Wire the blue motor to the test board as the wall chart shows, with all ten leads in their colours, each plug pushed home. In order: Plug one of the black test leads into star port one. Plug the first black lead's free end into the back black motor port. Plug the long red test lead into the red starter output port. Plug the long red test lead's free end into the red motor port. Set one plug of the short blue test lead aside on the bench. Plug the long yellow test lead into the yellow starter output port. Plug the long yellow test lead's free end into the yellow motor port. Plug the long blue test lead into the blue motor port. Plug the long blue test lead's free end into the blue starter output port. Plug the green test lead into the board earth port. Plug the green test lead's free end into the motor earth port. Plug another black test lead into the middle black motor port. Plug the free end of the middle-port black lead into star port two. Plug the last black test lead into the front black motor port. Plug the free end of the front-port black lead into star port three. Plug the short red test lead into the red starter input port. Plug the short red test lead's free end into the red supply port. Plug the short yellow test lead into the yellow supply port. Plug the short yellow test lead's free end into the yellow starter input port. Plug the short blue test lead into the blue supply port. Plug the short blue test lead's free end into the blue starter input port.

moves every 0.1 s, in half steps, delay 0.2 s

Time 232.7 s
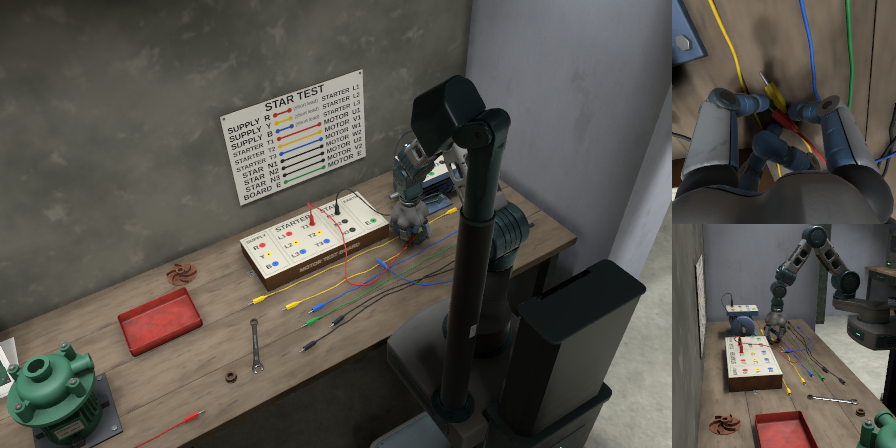C541 R536804576503600506451507413000t500461657i521500655m500477598r482500655e553679537

Ri494500501r499500503
R494512498500498500500i493500500r501500502
R495512496i493500500
Ri495500501r498500503
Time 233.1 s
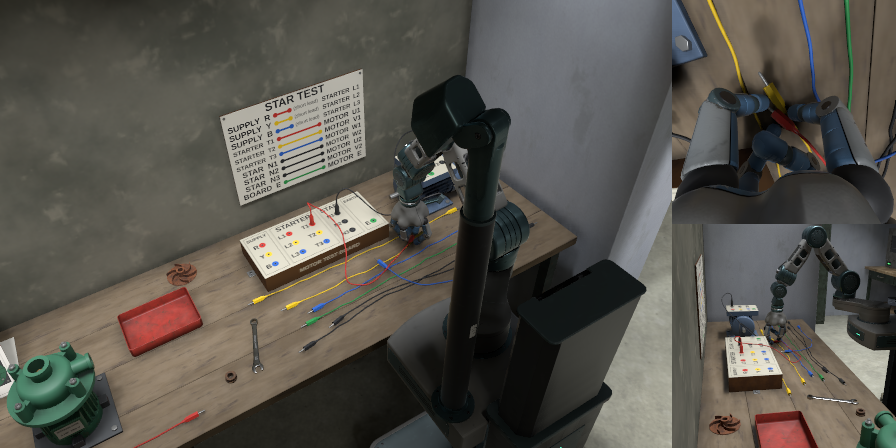C541 R536804576504600506451507413000t500461657i520500656m500477598r481500656e553679537

Ri500500502r494500504
Rt500502500i502500502r496500503
Ri504500501r516500491
Ri506500500
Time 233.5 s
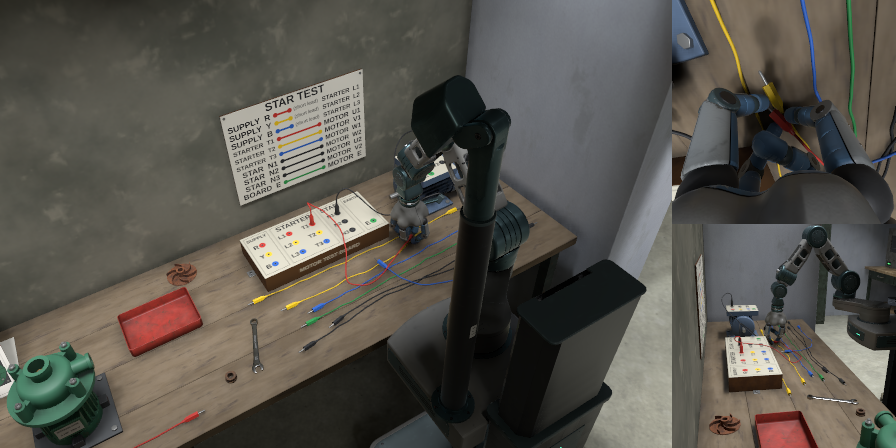C541 R535804576503600507452508413000t500461657i514500657m500477598r484500657e553679537

Ri507500499
Rt500501500i508500500r512500493
Ri507500502r512500493
Ri504500503r511500493
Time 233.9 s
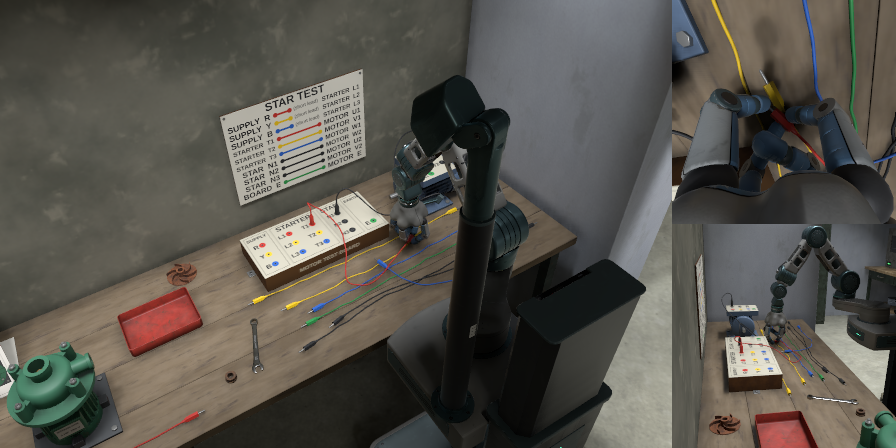C541 R535805576503600507452508413000t500463657i517500655m500477598r489500654e553679537

Rt500501500i495500501r511500493
Ri493500500r512500492
Rt500501501
hold
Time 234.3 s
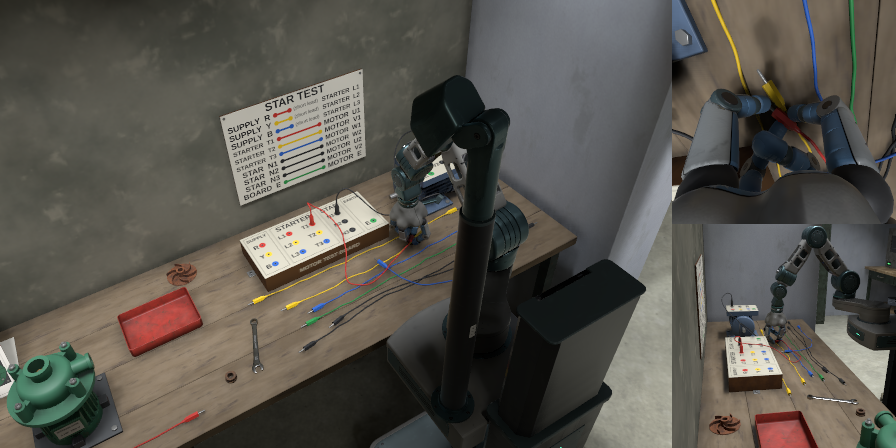C541 R535805576504600507452508413000t500463657i519500655m500477598r493500652e552679537

hold
R500512497
Rt500499499i496500501r510500495
Rt500499498i493500500r514500490
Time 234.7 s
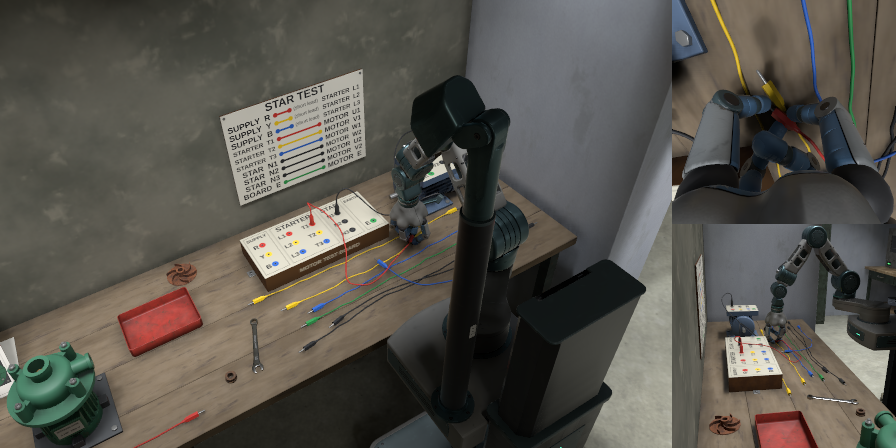C541 R535804575504600507452508413000t500464658i519500656m500477598r492500652e553679537

hold
Ri493500500
Rt500500501i493500500
hold
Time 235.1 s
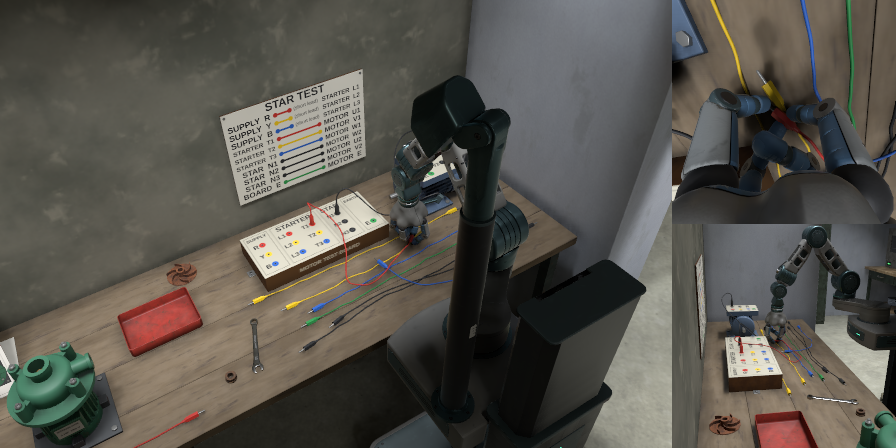C541 R535804575504600507452508413000t500463657i518500657m500477598r492500652e553679537

Ri493500500
hold
hold
Ri491500499
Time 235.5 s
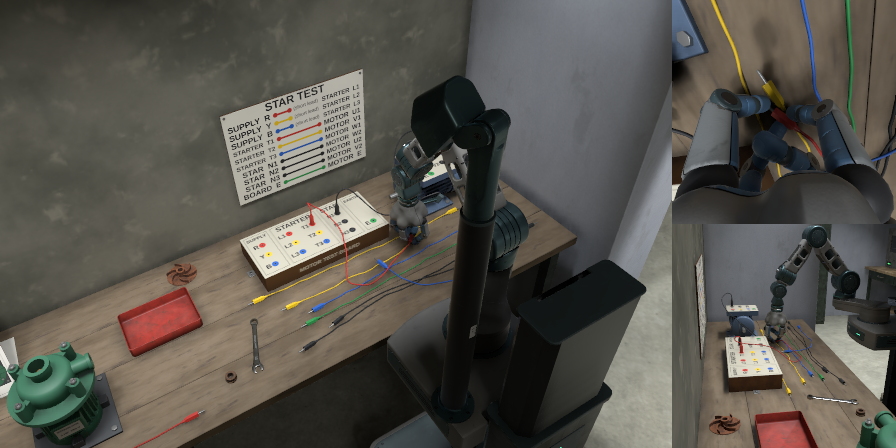C541 R535804575504600506452508413000t500463657i518500658m500477598r492500652e553679537

Ri491500498
Ri490500496
Ri489500495r515500490
Ri488500494
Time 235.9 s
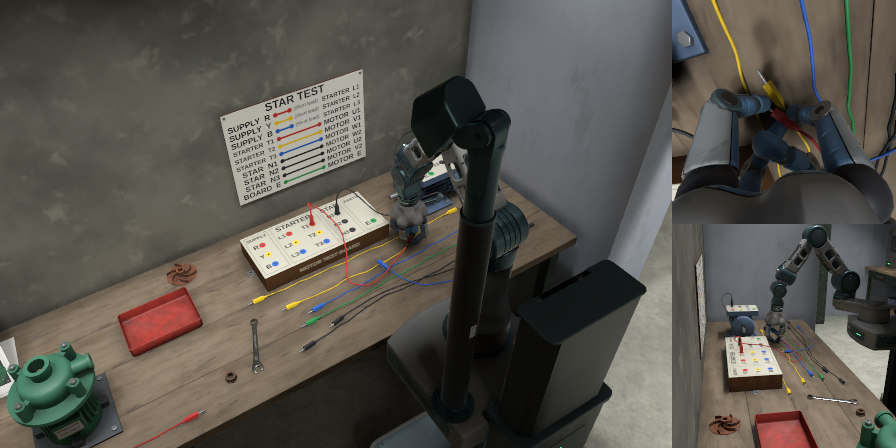C541 R535804575504600506452508413000t500463658i517500659m500477598r492500652e553679537

Ri487500493
R498508499i486500493
R498490499i485500493
R498472499i486500494
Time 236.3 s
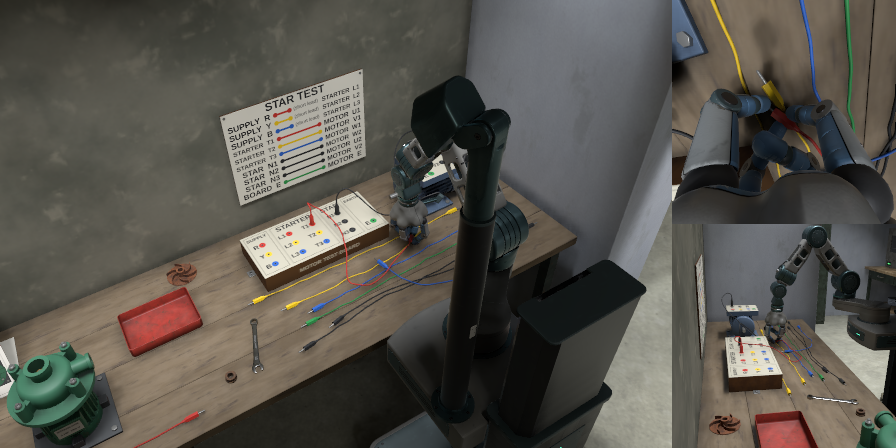C541 R535804575504600506452508413000t500463658i517500658m500477598r492500652e553679537

R500458500
R500464500500500503500
R499482502i484500492
hold
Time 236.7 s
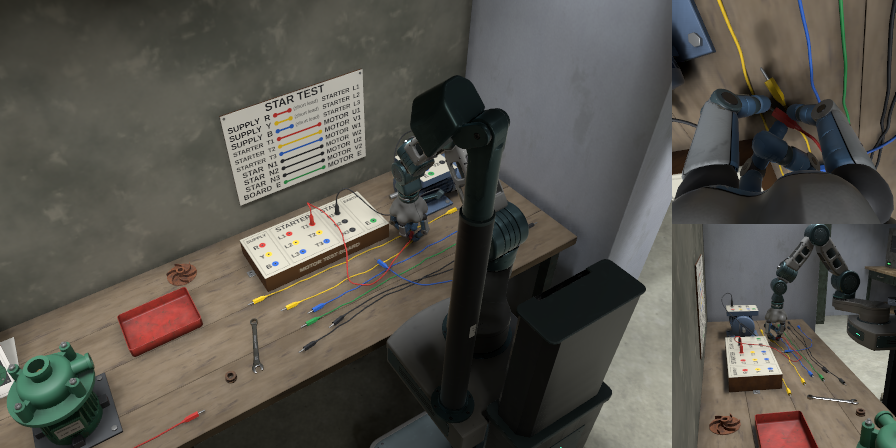C541 R535799575503600507452507413000t500463658i519500659m500477598r494500651e555676534

hold
R500500500
Rt500511502i494500497r514500489
Ri491500496r514500490
